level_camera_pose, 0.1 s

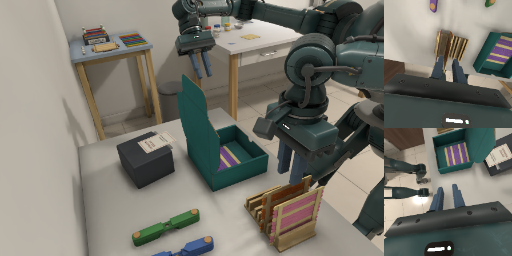R 14 305 759, 23 81 -55, -92 -1 -39, 22. L 152 343 357, -1 100 0, -39 0 92, 22. Base. Camera 494, -4 55 83, 100 7 0
R504576440523581445408499461022 L538586339499600500461500592022 B500500500

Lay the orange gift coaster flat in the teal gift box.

L538589339
